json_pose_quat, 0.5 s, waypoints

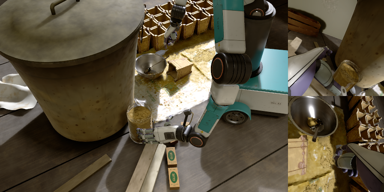R 360 -251 119, -45 -7 -89, 89 -7 -44, 0, tips 33 78 94, 29 110 116, 6 29 75, -8 26 69, -19 28 65. L 357 421 202, 56 -71 -43, -79 -62 0, 93, tips 15 32 109, 21 -125 104, 4 -126 109, -13 -126 105, -30 -120 82. Camera 182 1193 1204, 18 -67 -72, -98 -22 -4
{"right": {"position": [0.360, -0.251, 0.119], "rotation": [0.130, -0.706, -0.669, 0.193], "gripper": 0.000, "thumb": [0.033, 0.078, 0.094], "index": [0.029, 0.110, 0.116], "middle": [0.006, 0.029, 0.075], "ring": [-0.008, 0.026, 0.069], "little": [-0.019, 0.028, 0.065]}, "left": {"position": [0.357, 0.421, 0.202], "rotation": [0.235, 0.759, -0.370, 0.481], "gripper": 0.093, "thumb": [0.015, 0.032, 0.109], "index": [0.021, -0.125, 0.104], "middle": [0.004, -0.126, 0.109], "ring": [-0.013, -0.126, 0.105], "little": [-0.030, -0.120, 0.082]}}

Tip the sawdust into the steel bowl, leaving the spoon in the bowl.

{"right": {"position": [0.384, -0.279, 0.075], "rotation": [-0.008, -0.745, -0.661, 0.090], "index": [0.029, 0.111, 0.116], "middle": [0.006, 0.029, 0.074], "ring": [-0.008, 0.026, 0.068], "little": [-0.018, 0.028, 0.064]}}
